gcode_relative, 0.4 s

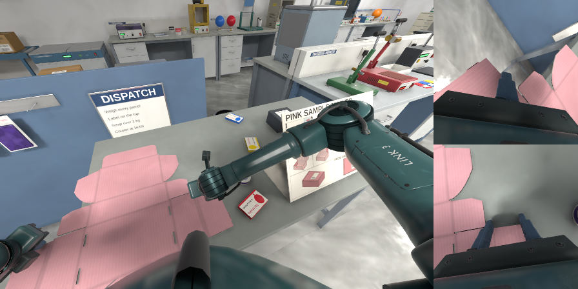R 445 6 815, 52 15 -84, 28 -96 0, 55. L 311 467 812, 46 29 -84, 79 -57 24, 0. Base. Head -6 42. Camera 112 -9 1317, 74 -8 -67, -11 -99 0

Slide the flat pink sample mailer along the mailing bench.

T2 G91 G1 X16.4 Y6.2 Z2.5 A-6.3 B13.2 C-11.0 S0.0
